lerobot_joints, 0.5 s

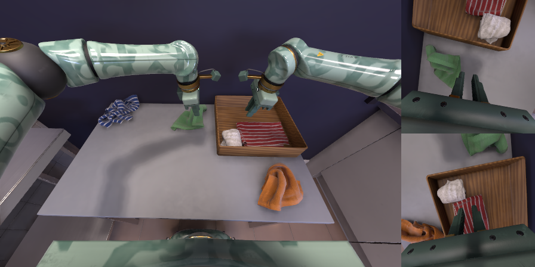R joints 101 43 -95 96 -115 89 -64, 544 -189 979, 13 15 -98, 99 -1 13, 18. L joints 105 15 -101 83 118 -84 0, 548 17 978, 13 -15 -98, -99 1 -14, 18. Torso joints 309. Base. Head 0 52. Camera 153 2 1337, 62 0 -79, 0 -100 0
{"right_j1.pos": 101.2, "right_j2.pos": 43.2, "right_j3.pos": -95.0, "right_j4.pos": 96.2, "right_j5.pos": -115.3, "right_j6.pos": 89.4, "right_j7.pos": -63.6, "right_grip.pos": 16, "left_j1.pos": 105.4, "left_j2.pos": 15.3, "left_j3.pos": -101.3, "left_j4.pos": 83.0, "left_j5.pos": 118.3, "left_j6.pos": -83.6, "left_j7.pos": 0.5, "left_grip.pos": 16, "t1.pos": 308.6, "forward.pos": 0.0, "left.pos": 0.0, "turn_left.pos": 0.0, "pan.pos": 0.0, "tilt.pos": 52.0}

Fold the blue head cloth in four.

{"right_j1.pos": 101.2, "right_j2.pos": 43.4, "right_j3.pos": -95.0, "right_j4.pos": 96.2, "right_j5.pos": -115.2, "right_j6.pos": 89.3, "right_j7.pos": -63.7, "right_grip.pos": 16, "left_j1.pos": 105.4, "left_j2.pos": 15.1, "left_j3.pos": -101.3, "left_j4.pos": 82.8, "left_j5.pos": 118.4, "left_j6.pos": -83.7, "left_j7.pos": 0.6, "left_grip.pos": 16, "t1.pos": 308.6, "forward.pos": 0.0, "left.pos": 48.4, "turn_left.pos": 0.0, "pan.pos": 0.1, "tilt.pos": 52.0}
